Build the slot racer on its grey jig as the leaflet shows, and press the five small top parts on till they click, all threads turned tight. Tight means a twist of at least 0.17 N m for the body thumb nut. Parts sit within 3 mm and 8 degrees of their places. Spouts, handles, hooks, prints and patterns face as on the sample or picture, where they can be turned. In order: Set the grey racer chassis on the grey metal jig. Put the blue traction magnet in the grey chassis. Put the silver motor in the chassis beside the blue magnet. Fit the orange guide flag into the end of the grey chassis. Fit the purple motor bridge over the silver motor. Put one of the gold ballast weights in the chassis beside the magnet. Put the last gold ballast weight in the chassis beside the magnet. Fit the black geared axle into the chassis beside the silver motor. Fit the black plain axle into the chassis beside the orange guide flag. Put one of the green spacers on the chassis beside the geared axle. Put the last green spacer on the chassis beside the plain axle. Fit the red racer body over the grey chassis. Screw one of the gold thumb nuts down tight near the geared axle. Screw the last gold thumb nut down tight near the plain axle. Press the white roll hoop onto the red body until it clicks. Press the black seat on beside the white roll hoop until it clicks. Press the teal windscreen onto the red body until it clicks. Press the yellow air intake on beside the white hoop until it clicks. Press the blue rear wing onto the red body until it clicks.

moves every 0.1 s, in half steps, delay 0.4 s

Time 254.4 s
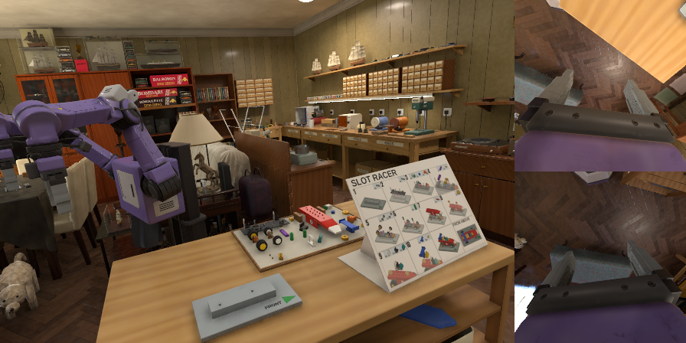C514 R286550480500600500571500430094e284511562 L375551416500600500571500430094e385497500

B500500569
B500500572
R503500501 B500500574
B500500577
B500500579
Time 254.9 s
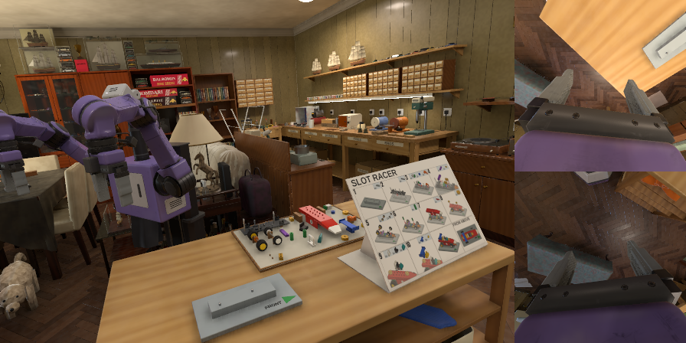C514 R307550461500600500585500448094e287511541 L409551420500600500585500448094e399497503

B500500581
B500500582
B500500583
B500500585
R500498500 B500500586
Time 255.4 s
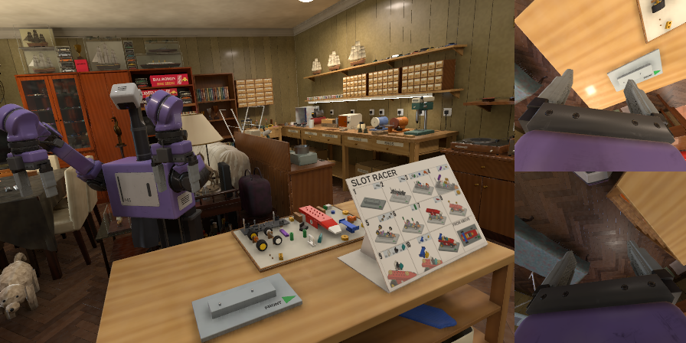C514 R338550446500600500596500473094e296511517 L447551434500600500596500473094e415497512

B500500588
B500500588
L501498502 B500500589
B500500590
B500500591
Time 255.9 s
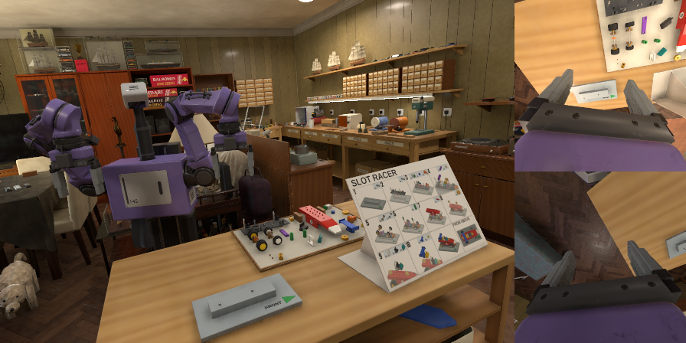C514 R376550440500600500600500504094e314511494 L482551462500600500600500504094e428497526

B500500590
B500500590
L498500501 B500500590
B500500590
B500500590
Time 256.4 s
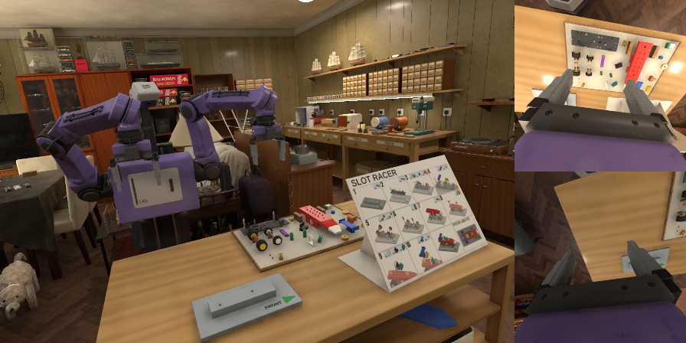C514 R415549446500600500593500536094e339511477 L509551502500600500593500536094e437497545

B500500589
B500500588
B500500587
B500500586
B500499585
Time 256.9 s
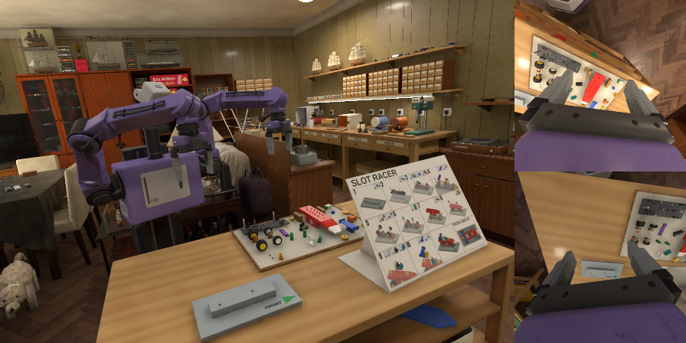C514 R451549465500600500576500565094e369511470 L521551549500600500576500565094e439497565

B500499583
B500499581
B500499579
B500499578
B501499576
